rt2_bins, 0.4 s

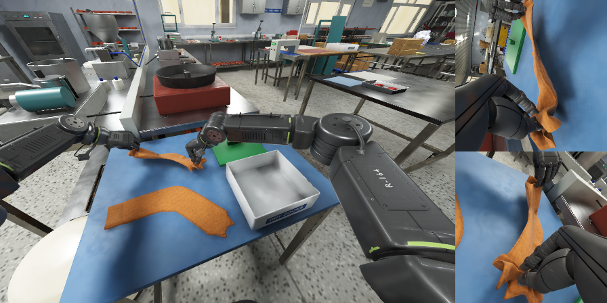R 574 39 855, 1 2 -100, 66 75 2, 0, tips 12 30 105, 18 42 106, 3 42 107, -11 38 102, -23 40 92. L 688 292 855, 50 -4 -86, -2 100 -6, 0, tips 13 -35 104, 16 -48 105, 2 -41 107, -10 -38 102, -23 -40 92. Base. Camera 139 -12 1257, 75 -12 -64, -16 -99 0

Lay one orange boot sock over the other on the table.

0 95 112 139 128 128 145 255 128 128 128 128 128 128 128 127 127 128 128 128 128 128 128 77 119 139 127 161 147 255 128 128 128 128 128 128 128 128 128 128 128 128 128 128 128 128 128 128
